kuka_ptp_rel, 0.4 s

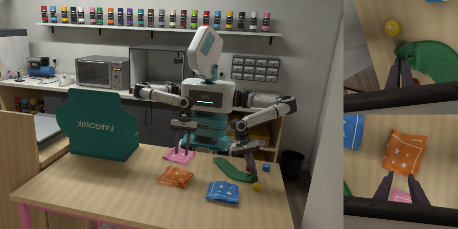R joints 102 21 -95 95 -91 85 74, 499 -52 112, 21 0 -98, 1 -100 0, 41. L joints 104 45 -114 105 -96 94 58, 455 317 46, 1 40 -92, 0 -92 -40, 5. Torso joints 328. Base. Camera 1767 224 747, -92 -24 -32, -27 96 4

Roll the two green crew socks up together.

R: PTP_REL {A1 1.10, A2 -0.11, A3 -1.20, A4 -0.02, A5 0.95, A6 -0.89, A7 -0.01}
L: PTP_REL {A1 -1.32, A2 -13.53, A3 -4.47, A4 -3.92, A5 -1.05, A6 7.19, A7 8.59}
L: GRIP(0.0)
SET_torso({t1 -0.9})
